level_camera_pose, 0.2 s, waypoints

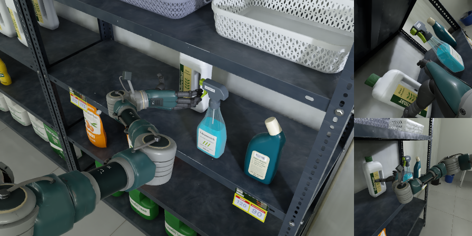R 14 645 908, 54 2 84, 84 4 -54, 96, tips 15 -33 109, 21 127 110, 4 127 111, -12 128 107, -29 120 89. Camera 806, 0 66 75, 100 0 0
R504661477554502584584504446096t500500500i500500500m500500500r500500500l500500500

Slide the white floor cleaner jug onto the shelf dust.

R506661482553502584584504446096l499502497
